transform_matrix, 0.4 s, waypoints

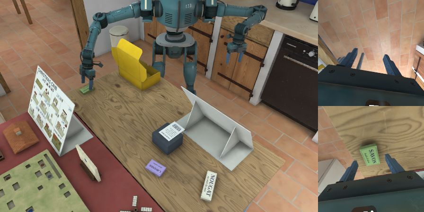R 496 -584 848, 18 -19 -97, 72 70 0, 80. L 375 354 962, 7 0 -100, -27 96 -2, 75. Base. Camera 1695 -108 1816, -72 -1 -69, -2 100 0
right matrix: -0.674 0.716 0.182 0.496 0.691 0.698 -0.187 -0.584 -0.261 0.000 -0.965 0.848; gripper: 0.080
left matrix: -0.961 -0.267 0.075 0.375 -0.268 0.964 -0.003 0.354 -0.071 -0.023 -0.997 0.962; gripper: 0.075
base: 0.000 0.000 0.000

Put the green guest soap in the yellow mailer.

right matrix: -0.674 0.716 0.185 0.500 0.690 0.699 -0.189 -0.588 -0.264 0.001 -0.965 0.819
left matrix: -0.962 -0.261 0.075 0.375 -0.262 0.965 -0.001 0.354 -0.072 -0.020 -0.997 0.962
